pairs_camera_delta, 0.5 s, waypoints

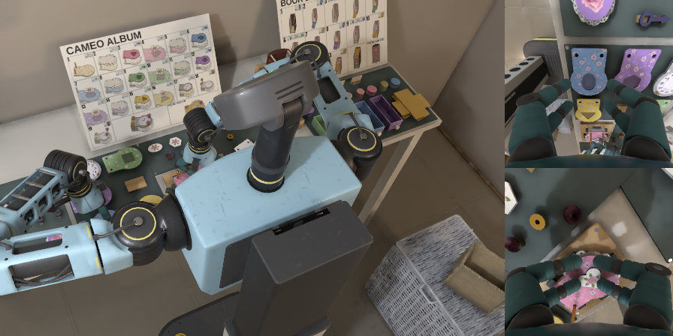R -146 12 1450, -9 52 85, 97 24 -5, 11, tips 19 -15 107, 19 12 106, -19 18 109, -19 -18 109. L -377 111 1278, 7 51 86, -46 -75 48, 48, tips 19 32 131, 19 -32 131, -19 -32 131, -19 32 131. Base. Camera 1204, 12 -59 -80

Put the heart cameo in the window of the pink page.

R: position x=+0 y=+3 z=+1 rotation rx=-0.1 ry=+0.0 rz=+0.0 grip=+15 thumb thumb_x=+0 thumb_y=-8 thumb_z=+2 index index_x=+0 index_y=+10 index_z=+3 middle middle_x=+0 middle_y=+4 middle_z=+0 ring ring_x=+0 ring_y=-4 ring_z=+0 | L: position x=+0 y=+0 z=+0 grip=+1 thumb thumb_x=+0 thumb_y=+1 thumb_z=+0 index index_x=+0 index_y=-1 index_z=+0 middle middle_x=+0 middle_y=+1 middle_z=+0 ring ring_x=+0 ring_y=+0 ring_z=+0 | base forward=+0 left=+0 turn_left=+0.0
